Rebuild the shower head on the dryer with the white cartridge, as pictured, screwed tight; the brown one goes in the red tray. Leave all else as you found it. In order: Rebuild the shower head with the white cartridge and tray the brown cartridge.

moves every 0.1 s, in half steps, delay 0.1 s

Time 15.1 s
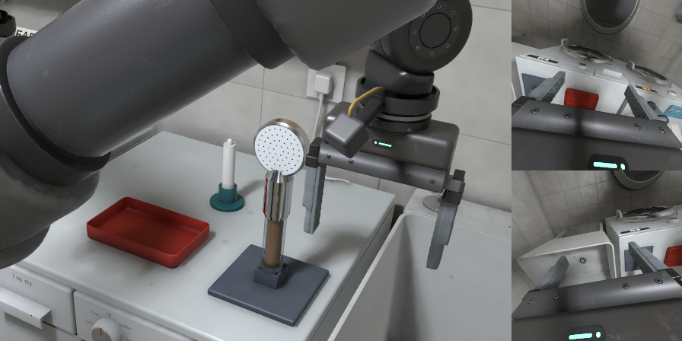C527 R534578369500600500409500542110e523491310 L428580415500600500409500542110e371484430

hold
B505500504
B518500515
B534501528
R503504515 L502504513 B545501537
B548502538
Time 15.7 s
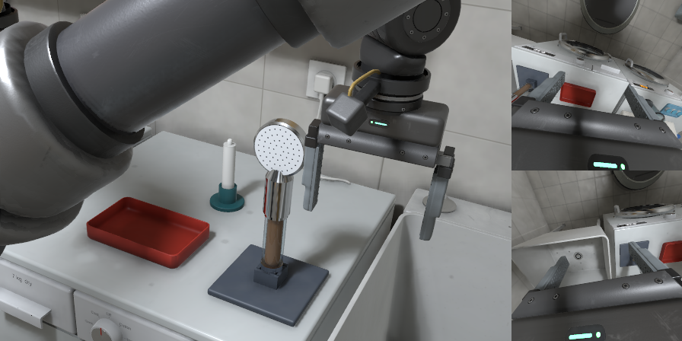C527 R535577384500600501407500537110e527492322 L427579424500600501407500537110e370484436

B543501534
B530501524
B513500510
R496494478 L496494479
hold
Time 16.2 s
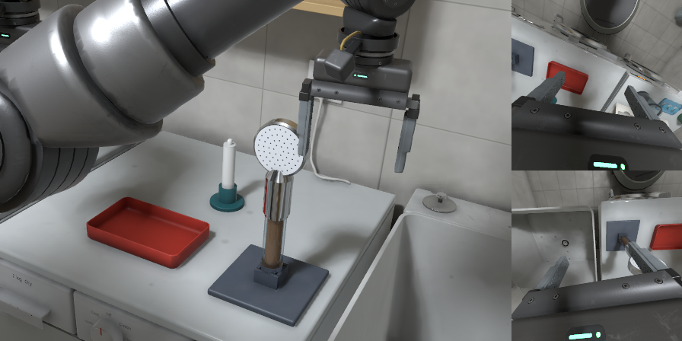C527 R536578416500600499404500528110e533491354 L425581447500600499404500528110e366484452

hold
hold
hold
hold
hold
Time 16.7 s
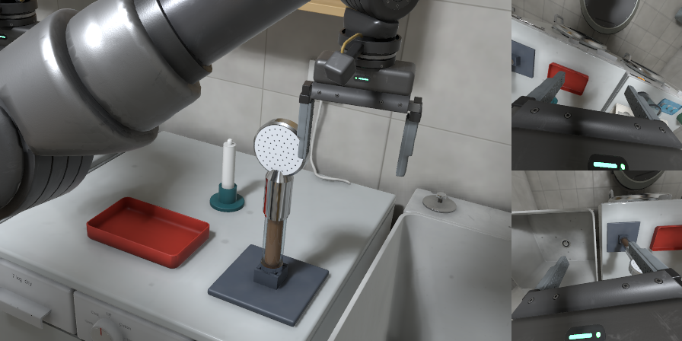C527 R536578414500600500404500529110e533492353 L425581445500600500404500529110e366484452

R498496492
hold
L499500503500500500460
R495500509 L505504506501494497460
R487498513500502500500 L512504507501484493460
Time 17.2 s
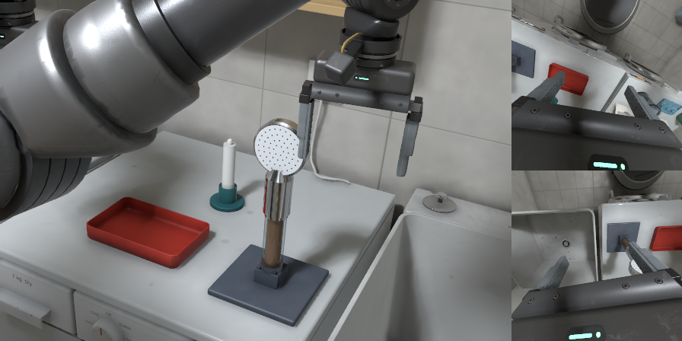C527 R536578414500600500404500529110e533491353 L425580444500600500404500528105e366484452

R472494525500506500500 L524508513502468486460
R458490541500510500500 L539514521501450479467
R444492559500514500500 L550518529497436472500
R435496572500514500500 L560522535495426467500
R435498572500514500500e482492571 L562522536491422464500
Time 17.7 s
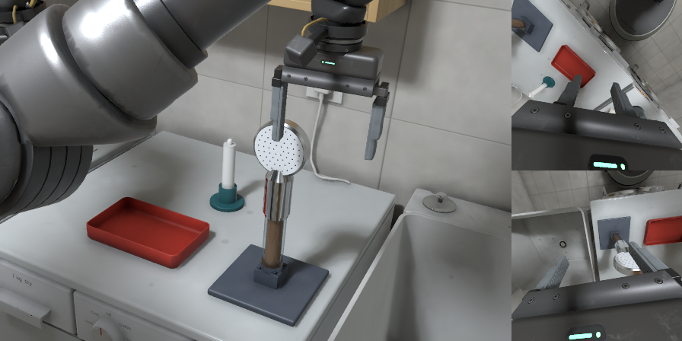C527 R526576423500600500407500536110e530488362 L434583449516599503402516489050e366489457

R440498563500514500500e493508566 L563522533488422461500
R455500544501512502500e502516548 L564520531482424460500
R471500528e503514532 L565520533478424460500
R486500516501504502500e502510517 L565520533473428460500
L565520533468430458500
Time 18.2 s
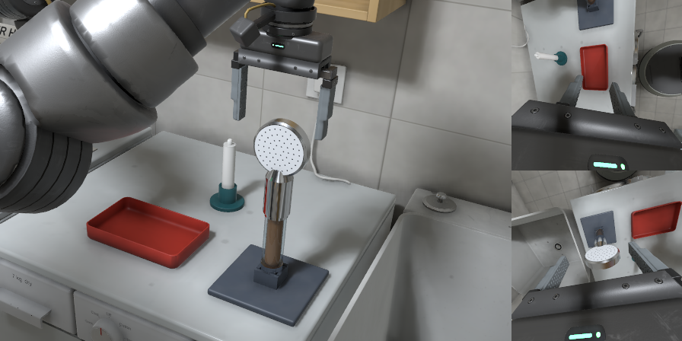C527 R514576436500600500411500545110e528489377 L451589458544589511442537427050e365503467

R497500504 L563522533464432455500
R498498501 L562522536460434455500
L560520531459440458500
L554516529461448461500e495578522
L545514523468460467500
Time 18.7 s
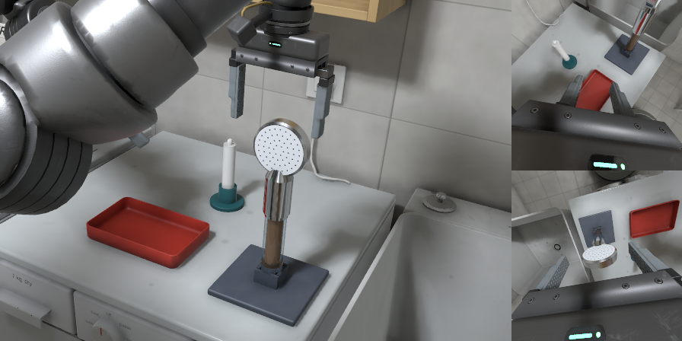C527 R514576437500600500411500545110e528489378 L467595467567573516505517402050e364524476

L530510516477474476500
L518504509487484487500
L506500504495494494500
hold
hold
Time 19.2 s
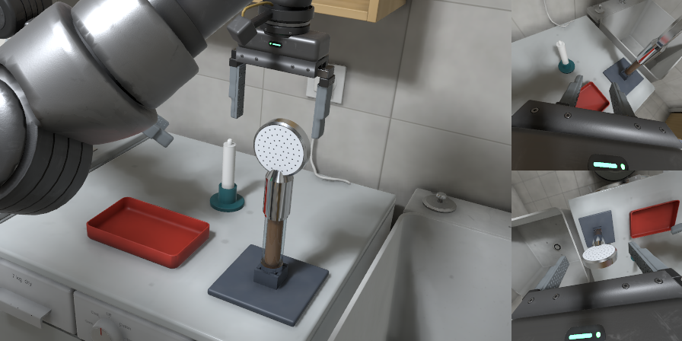C527 R514576437499600500411500545110e528489378 L472596470574564518524500403050e364535478

R500502500500500500494
R502508504
R504516507
R506532513
R508544516
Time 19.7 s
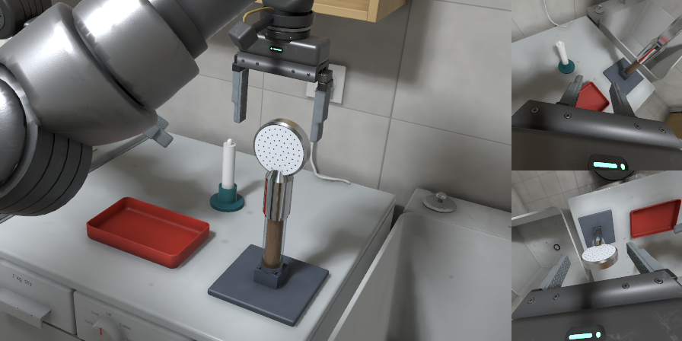C527 R514578437499600500411500545104e528490379 L472596470574564518524500403050e363535479

R510554520
R511556522
R509548518
R506536513
R504520507
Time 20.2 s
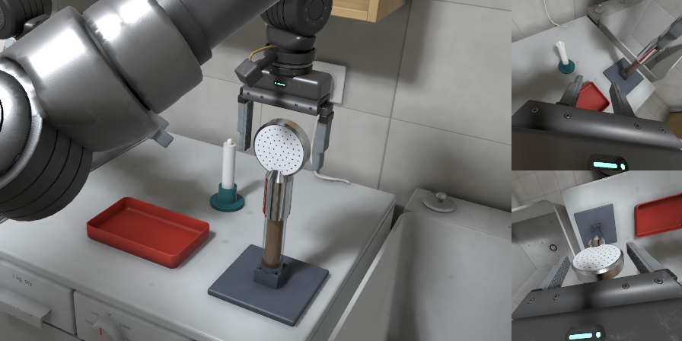C527 R517591443499600499411500545104e530497386 L472597470574564518524500403050e363535479

R500510504
hold
hold
R500500500500500500468
hold
hold
